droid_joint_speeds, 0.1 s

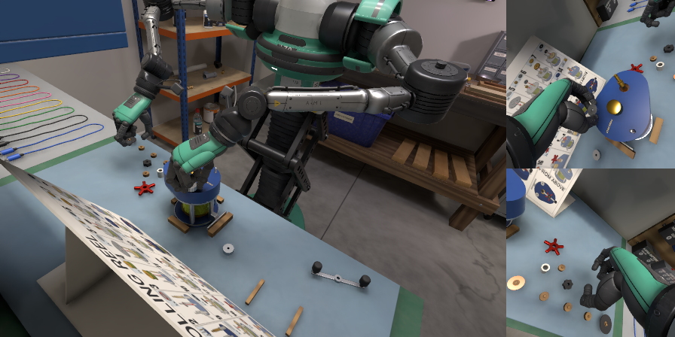R joints 89 65 -109 115 39 -52 73, 493 -234 93, 1 0 -100, 100 -1 1, 19, tips 17 24 106, 17 71 107, 7 43 74, -10 40 66, -21 39 59. L joints 84 39 -91 93 68 -47 23, 561 53 150, 0 -1 -100, -79 62 -1, 16, tips 14 -31 124, 23 -63 125, 6 -62 125, -9 -40 59, -21 -40 53. Torso joints 292. Base. Camera 857 358 525, -70 -38 -60, -56 82 12

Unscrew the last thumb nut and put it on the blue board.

[0.00, 0.00, 0.00, -0.01, 0.00, 0.01, 0.00, 0.81, 0.000, 0.000, 0.000, 0.000, 0.000, 0.000, 0.000, 0.000, 0.000, 0.000, 0.000, 0.000, 0.000, 0.000, 0.000, -0.09, -0.31, 0.07, 0.18, -1.13, -1.17, 2.31, 0.98, 0.000, 0.000, 0.000, 0.000, 0.000, 0.000, 0.000, 0.000, 0.000, 0.000, 0.000, 0.000, 0.000, 0.000, 0.000, 0.000, 0.000, 0.000, 0.00]
